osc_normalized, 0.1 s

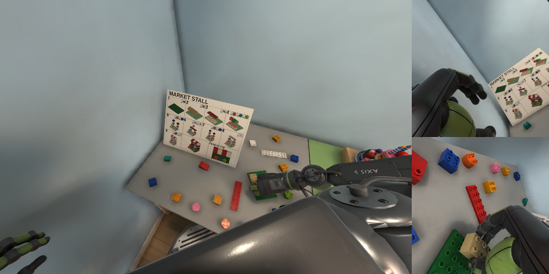R 207 -309 39, 32 -6 -95, 16 99 -1, 25, tips 14 28 124, 23 68 125, 5 68 125, -10 43 56, -22 42 51. L 198 302 272, 55 -54 -64, -45 46 -77, 42, tips 15 -18 124, 24 -76 126, 6 -75 125, -10 -40 66, -21 -39 59. Base. Head -19 51. Camera 90 -25 636, 60 -21 -77, -32 -95 0

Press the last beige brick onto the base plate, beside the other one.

[0.002, -0.001, -0.017, 0.000, 0.000, 0.000, 0.77, 0.000, 0.000, 0.000, 0.000, 0.000, 0.000, 0.000, 0.000, 0.000, 0.000, 0.000, 0.000, 0.000, 0.000, 0.000, 0.000, 0.000, 0.000, 0.000, 0.000, 0.000, 0.11, 0.000, 0.000, 0.000, 0.000, 0.000, 0.000, 0.000, 0.000, 0.000, 0.000, 0.000, 0.000, 0.000, 0.000, 0.000, 0.000, 0.000, 0.000, 0.000, 0.000]
